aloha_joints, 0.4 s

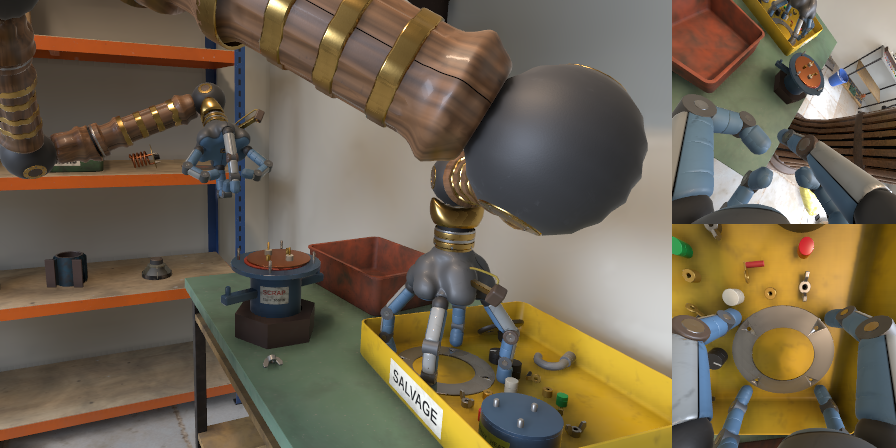R joints 58 66 -106 107 61 -83 -66, 600 -251 23, 0 0 -100, -50 86 0, 157, tips 0 -90 180, 88 -1 179, 0 86 180, -88 -1 179. L joints 87 47 -81 113 101 -99 111, 499 290 219, -11 -76 -65, -10 -64 76, 14, tips 0 0 178, 34 0 132, 0 -34 132, -34 0 132. Torso joints 396. Base. Camera 16 -762 401, 57 79 -22, 82 -58 4
[1.523, 0.817, -1.410, 1.976, 1.765, -1.735, 1.931, 0.07, 0.000, 0.000, 0.178, 0.034, 0.000, 0.132, 0.000, -0.034, 0.132, -0.034, 0.000, 0.132, 1.011, 1.144, -1.854, 1.864, 1.073, -1.440, -1.151, 0.80, 0.000, -0.090, 0.180, 0.088, -0.001, 0.179, 0.000, 0.086, 0.180, -0.088, -0.001, 0.179, 0.396, 0.000, 0.000, 0.000]

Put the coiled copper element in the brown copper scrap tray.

[1.524, 0.815, -1.412, 1.976, 1.763, -1.735, 1.929, 0.07, 0.000, -0.001, 0.178, 0.034, 0.000, 0.132, 0.000, -0.034, 0.132, -0.034, 0.000, 0.133, 1.015, 1.195, -1.794, 1.928, 1.139, -1.502, -1.116, 0.85, 0.000, -0.094, 0.180, 0.093, 0.000, 0.179, 0.000, 0.092, 0.179, -0.093, 0.000, 0.179, 0.397, 0.000, 0.000, 0.000]
